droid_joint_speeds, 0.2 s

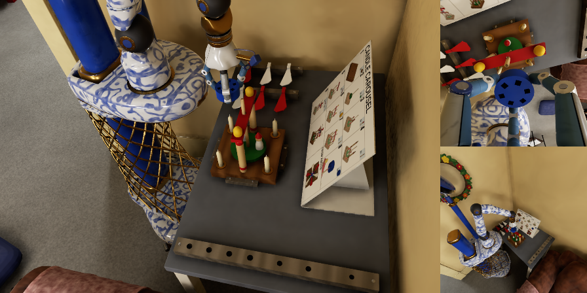R joints -17 3 -24 123 1 55 110, 392 -38 1064, -1 0 -100, -47 -88 0, 57, tips 0 -35 146, 32 19 146, -33 18 146. Torso joints 578. Base. Camera 839 -630 1694, -43 49 -75, 84 52 -14

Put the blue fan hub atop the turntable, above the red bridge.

[-0.06, 0.08, 0.07, 0.00, 0.03, -0.07, 0.09, 0.70, 0.000, 0.000, 0.000, 0.000, 0.000, 0.000, 0.000, 0.000, 0.000, 0.000, 0.000, 0.000, 0.00]
